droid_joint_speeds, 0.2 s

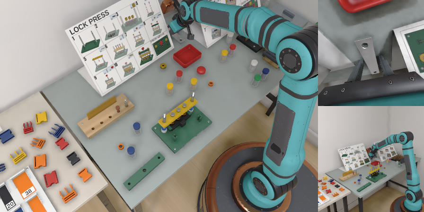R joints 32 12 105 7 36 -14, 729 -400 18, 42 -18 -89, 39 92 0, 45. Camera 304 525 949, 26 -47 -84, -88 -48 0

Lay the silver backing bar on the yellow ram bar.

[0.00, 0.00, 0.00, 0.00, 0.01, 0.00, 0.95]
